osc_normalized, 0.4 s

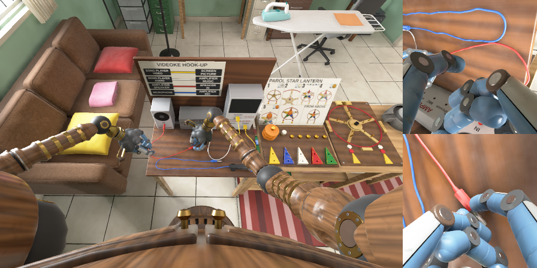R 580 48 21, -19 41 -89, 38 -81 -45, 0, tips 0 23 145, 13 0 176, 0 -24 103, -13 0 175. L 500 280 138, -3 -56 -83, -65 64 -41, 0, tips 0 -22 146, 22 0 179, 0 25 102, -23 0 179. Base. Head 0 60. Camera 103 3 1008, 49 0 -87, 0 -100 0

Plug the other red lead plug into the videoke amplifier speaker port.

[0.000, 0.000, 0.000, 0.000, 0.000, 0.000, 1.00, 0.000, 0.002, 0.009, -0.051, 0.002, -0.035, 0.000, 0.000, 0.000, 0.048, 0.000, -0.029, 0.000, 0.000, 0.000, 0.000, 0.000, 0.000, 1.00, 0.000, 0.000, 0.000, 0.000, 0.000, 0.000, 0.000, 0.000, 0.000, 0.000, 0.000, 0.000, 0.000, 0.000, 0.000, 0.000, 0.000]
